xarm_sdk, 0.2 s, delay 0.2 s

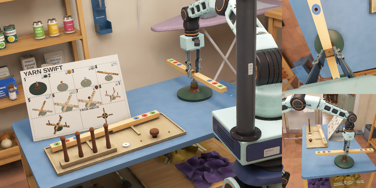R 700 0 935, -1 0 -100, -19 98 0, 32. Camera -1073 648 1677, 89 -19 -40, -25 -96 -9
arm.set_servo_cartesian([699.7, -0.4, 934.8, 180.0, -0.7, -169.3])
arm.set_gripper_position(195)

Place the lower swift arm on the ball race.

arm.set_servo_cartesian([699.6, 0.2, 911.6, 180.0, -0.7, -169.3])
arm.set_gripper_position(6)
